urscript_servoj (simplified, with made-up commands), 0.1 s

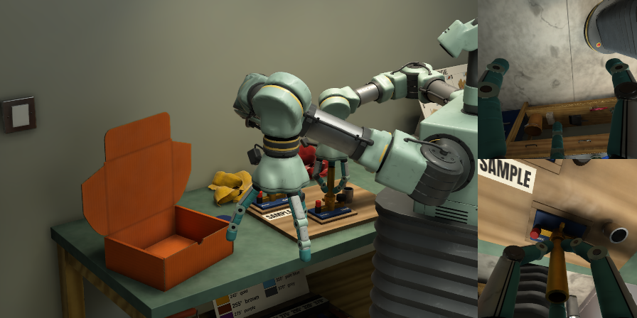R joints 94 45 -100 111 -120 99 -19, 464 -211 97, 0 0 -100, -58 -81 0, 14, tips 0 -15 146, 13 7 146, -13 8 146. L joints 113 20 62 105 18 128 91, 183 582 334, 0 0 -100, 0 -100 0, 142, tips 0 82 147, 71 -41 147, -71 -41 147. Torso joints 393. Base. Camera -419 1669 913, 50 -80 -33, -85 -53 0
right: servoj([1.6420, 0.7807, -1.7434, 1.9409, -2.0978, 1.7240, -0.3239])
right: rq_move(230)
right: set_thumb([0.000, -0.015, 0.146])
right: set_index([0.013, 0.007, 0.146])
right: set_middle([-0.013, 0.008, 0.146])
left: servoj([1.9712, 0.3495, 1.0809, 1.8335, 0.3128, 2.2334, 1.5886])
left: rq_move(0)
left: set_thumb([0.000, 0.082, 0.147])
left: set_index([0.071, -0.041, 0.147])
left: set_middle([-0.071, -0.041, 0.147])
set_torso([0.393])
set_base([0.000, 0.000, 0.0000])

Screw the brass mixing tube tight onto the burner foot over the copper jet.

right: servoj([1.5814, 0.7862, -1.6588, 1.9413, -2.1569, 1.7983, 0.2445])
right: rq_move(255)
right: set_thumb([0.000, -0.002, 0.139])
right: set_index([-0.006, -0.001, 0.135])
right: set_middle([0.003, -0.003, 0.136])
set_base([0.000, 0.000, 0.0003])
